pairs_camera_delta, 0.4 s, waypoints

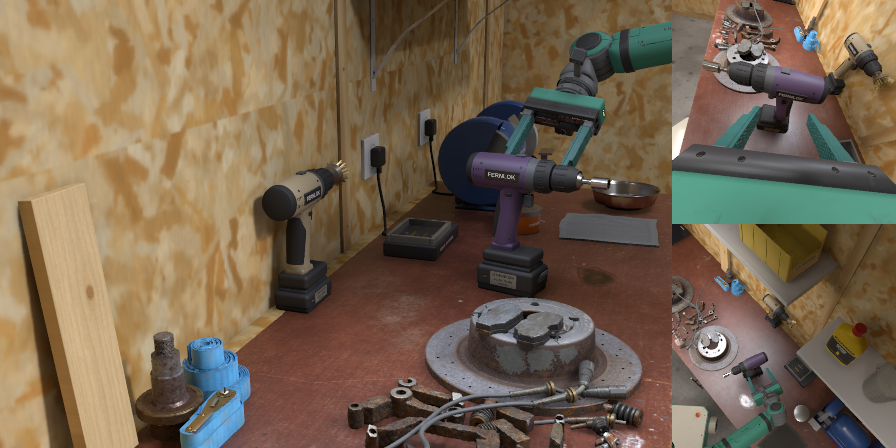R 328 -87 1293, -51 79 -36, -79 -26 55, 88. Camera 1375, -3 -96 -28

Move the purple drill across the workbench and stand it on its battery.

position x=+3 y=+0 z=+2 rotation rx=+0.0 ry=+0.2 rz=+0.1
